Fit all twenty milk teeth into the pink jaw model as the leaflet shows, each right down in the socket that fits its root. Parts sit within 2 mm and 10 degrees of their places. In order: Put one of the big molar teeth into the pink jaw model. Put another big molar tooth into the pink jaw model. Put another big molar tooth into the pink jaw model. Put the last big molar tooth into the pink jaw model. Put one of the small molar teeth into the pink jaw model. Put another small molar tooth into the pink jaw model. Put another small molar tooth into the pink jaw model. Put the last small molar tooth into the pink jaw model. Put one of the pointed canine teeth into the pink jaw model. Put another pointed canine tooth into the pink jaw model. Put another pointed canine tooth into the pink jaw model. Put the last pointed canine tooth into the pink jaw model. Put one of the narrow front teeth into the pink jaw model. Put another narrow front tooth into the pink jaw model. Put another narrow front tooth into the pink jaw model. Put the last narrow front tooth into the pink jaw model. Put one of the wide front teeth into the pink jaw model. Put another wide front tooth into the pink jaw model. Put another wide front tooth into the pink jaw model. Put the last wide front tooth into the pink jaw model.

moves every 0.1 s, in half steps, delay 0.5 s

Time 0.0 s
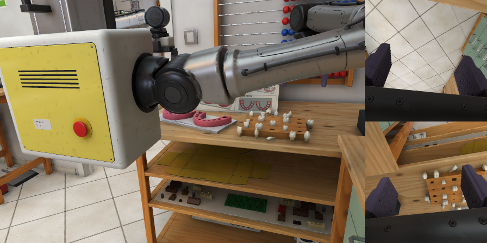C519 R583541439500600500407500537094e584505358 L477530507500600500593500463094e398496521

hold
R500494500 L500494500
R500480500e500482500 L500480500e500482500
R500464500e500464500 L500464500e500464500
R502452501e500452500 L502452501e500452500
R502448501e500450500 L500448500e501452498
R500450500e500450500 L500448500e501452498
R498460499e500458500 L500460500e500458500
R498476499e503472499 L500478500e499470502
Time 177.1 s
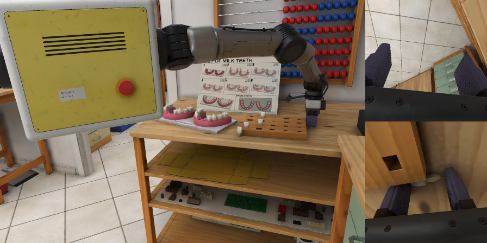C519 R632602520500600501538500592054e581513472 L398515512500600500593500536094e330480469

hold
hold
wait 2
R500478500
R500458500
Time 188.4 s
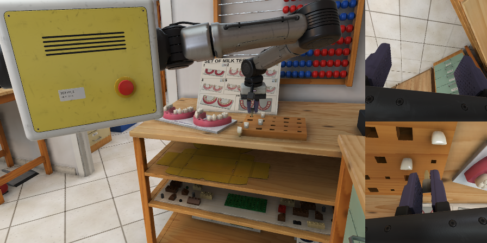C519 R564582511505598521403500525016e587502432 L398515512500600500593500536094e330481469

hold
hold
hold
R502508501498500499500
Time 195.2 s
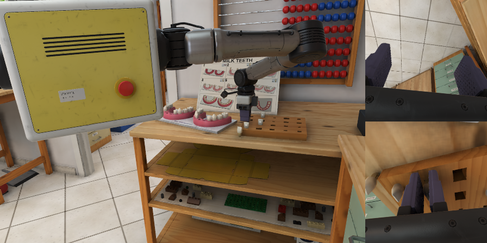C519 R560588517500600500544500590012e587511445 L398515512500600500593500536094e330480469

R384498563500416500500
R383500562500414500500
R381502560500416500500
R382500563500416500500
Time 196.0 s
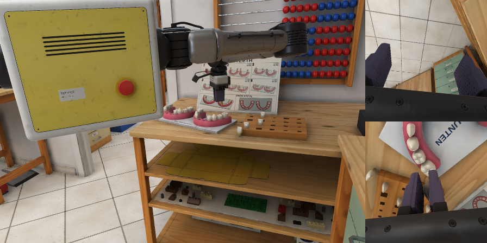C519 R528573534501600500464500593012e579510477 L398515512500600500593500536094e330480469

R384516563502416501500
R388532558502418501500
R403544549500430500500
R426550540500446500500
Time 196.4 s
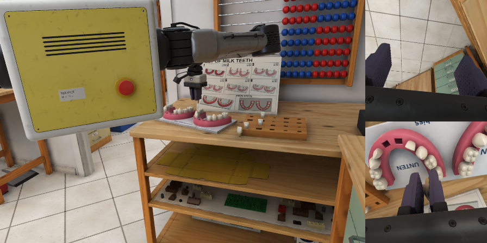C519 R504573547501600500417501555012e564511501 L398515512500600500593500536094e330480469

R459540523502468501500
R483528511502486501500
R499514502
hold
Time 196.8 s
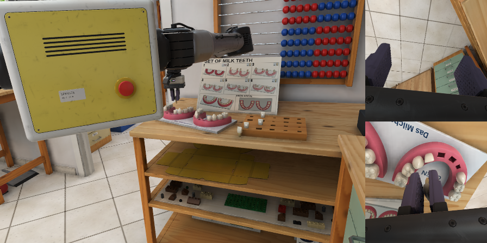C519 R480577560500600500400500499012e544513519 L398515512500600500593500536094e330480469

R500500500500500500500
hold
hold
R501508498
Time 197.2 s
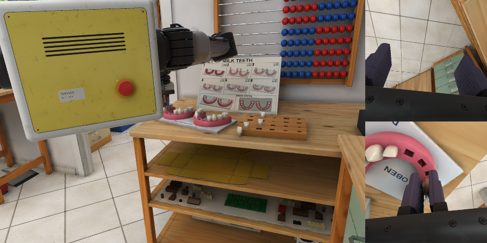C519 R472585565500600500402500479012e538516522 L398515512500600500593500536094e330481469

R503518499
R503526499
R500526500e493506503
R500522500e493504503
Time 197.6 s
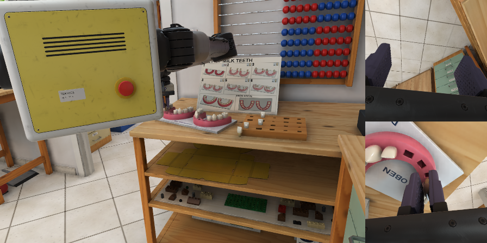C519 R472585565500600500402500479012e538516522 L398515512500600500593500536094e330481469

R500516500e497504501
R500510500e496500502
Re500500500
hold
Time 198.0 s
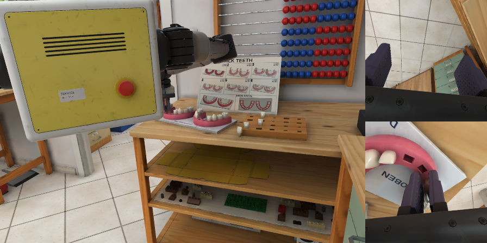C519 R472590565500600500402500479012e537517522 L398515512500600500593500536094e330480469

hold
R500500500500500500510
hold
hold
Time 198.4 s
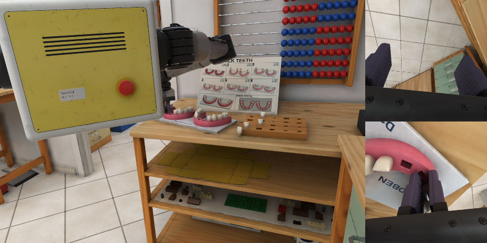C519 R472592565500600500402500479012e536518523 L398515512500600500593500536094e330481469

hold
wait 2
R500496500
R500478500
R503454499
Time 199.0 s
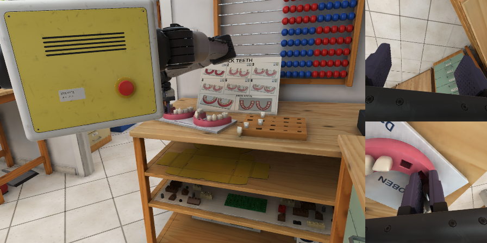C519 R472592565500600500402500479021e536518523 L398515512500600500593500536094e330480469

R506430499500502500500
R511420498500508500507
R537440491500522500500
R566470484498538499500
R601494473498556499500e577490448
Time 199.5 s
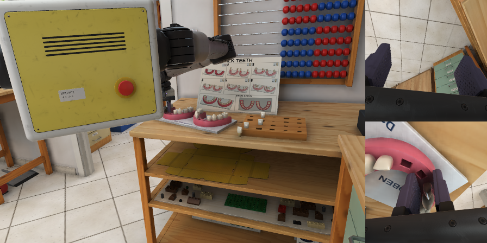C519 R472589565500600500402500479022e537516522 L398515512500600500593500536094e330480469

R622500468500568500500e592494429
R634502464500574500500e596498417
R634502464500576500500e591498409
R634500464500578500500
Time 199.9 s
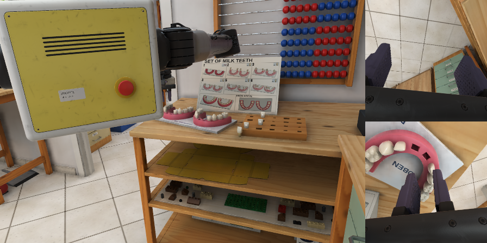C519 R477575563500600500401500489022e545512518 L398515513500600500593500536094e330480469

R635500467500578500500
R636500465500576500500
R636502465500576500500
R636504465500576500500
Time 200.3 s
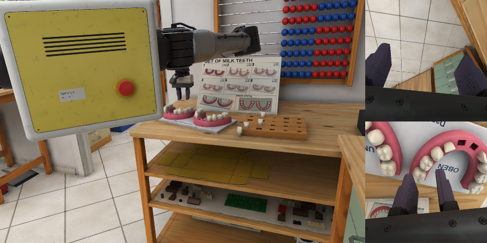C519 R502575556500600500407500537029e564511501 L398515512500600500593500536094e330480469

R636506465500576500500
R634520464498576499500
R633536466498576499500e519502436
R626548468500572500500e513506448
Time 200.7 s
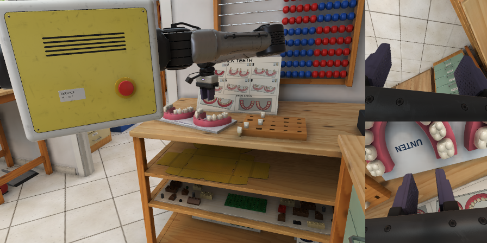C519 R530575549500600500441500581029e578511481 L398515512500600500593500536094e330480469

R612550471500564500500e509506465
R584542479500548500500
R551528488501530498500
R523512494501514498500
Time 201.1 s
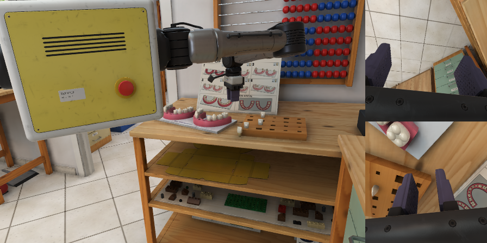C519 R559578541500600500493500600029e584510465 L398515512500600500593500536094e330481469

R507504497
hold
hold
R501512503
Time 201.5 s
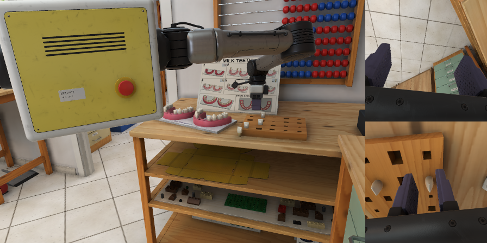C519 R579587535499600500534501594029e585511459 L398515512500600500593500536094e330480469

R501524503
R500528500
R500524500
R500518500
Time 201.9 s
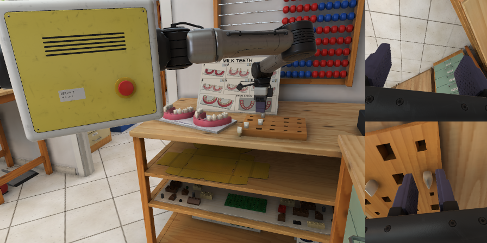C519 R581588535500600500538500593029e585511459 L398515512500600500593500536094e330480469

R499512502
hold
hold
hold
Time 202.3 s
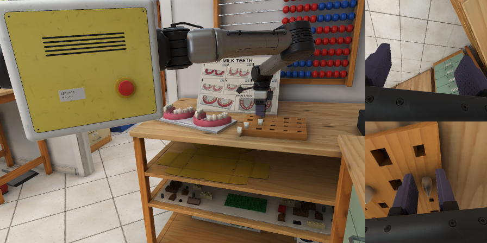C519 R581593535500600500537500593029e584511462 L398515512500600500593500536094e330480469

R501500498500500500479
hold
hold
hold
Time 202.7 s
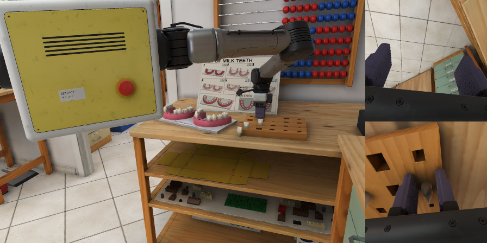C519 R581595535500600500537500593029e584511463 L398515512500600500593500536094e330480469

hold
hold
hold
hold
R500478500
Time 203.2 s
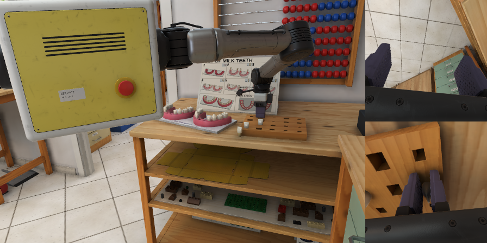C519 R581595535500600500537500593014e584511462 L398515512500600500593500536094e330480469

R499452502
R496422502500498500500
R488406504500492500500e506500473
R466416508500474500500e504500483
R435440515500456500500e498502506
R402470522498434499500
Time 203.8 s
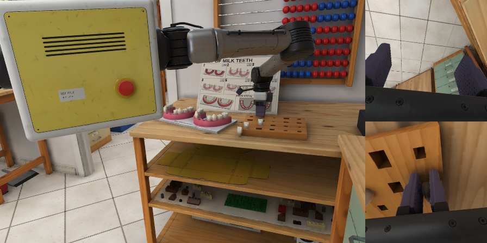C519 R581590535500600500537500593014e585511460 L398515512500600500593500536094e330480469

R380490529500418500500
R370500529499410502500
R368500530499408502500
R368500530500408500500
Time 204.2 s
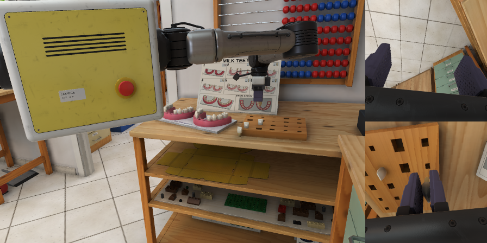C519 R574574536500600501521499598014e585510457 L398515512500600500593500536094e330480469

R368500530500410500500
R368500530500410500500
R368500530499408502500
R368500530499408502500e440500595
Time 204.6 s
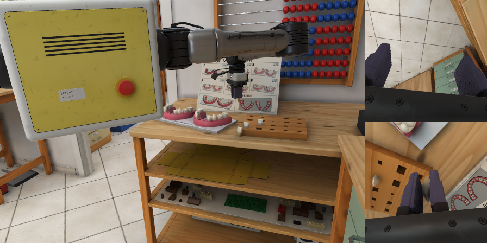C519 R549573543500600500460500592014e582510470 L398515512500600500593500536094e330480469

R368500530500408500500e430498595
R369500531502410501500e423498591
R370506529500410500500e417500586
R377518527500414500500
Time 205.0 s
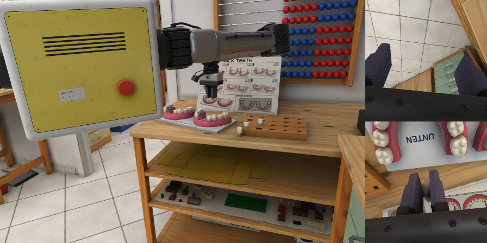C519 R521573549500600500412500547014e573511489 L398515512500600500593500536094e330480469

R388532524500424500500
R419546518499444502500
R450550510501464503500
R481540504502484501500
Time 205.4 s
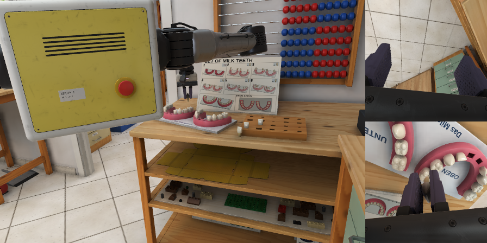C519 R494573556500600500401500483014e558511508 L398515512500600500593500536094e330480469

R496526502
R500512500500500500500
hold
hold
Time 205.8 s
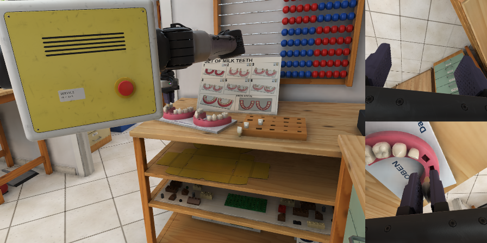C519 R475581560500600499418499443014e543514519 L398515513500600500593500536094e330480469

hold
hold
hold
R502508501
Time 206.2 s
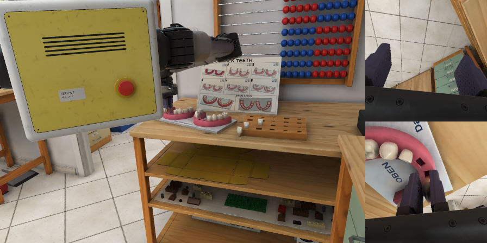C519 R475585560500600500419500442014e542516520 L398515512500600500593500536094e330480469

R503518499
R503526499
R500526500
R500522500
R502518501
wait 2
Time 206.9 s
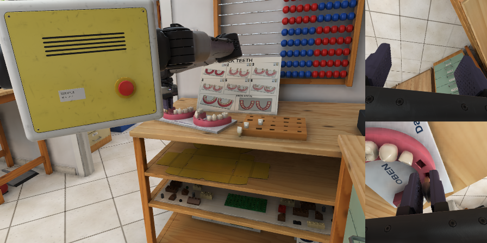C519 R475587560500600500419500442014e542517520 L398515512500600500593500536094e330480469

hold
hold
R500500500500500500510
hold
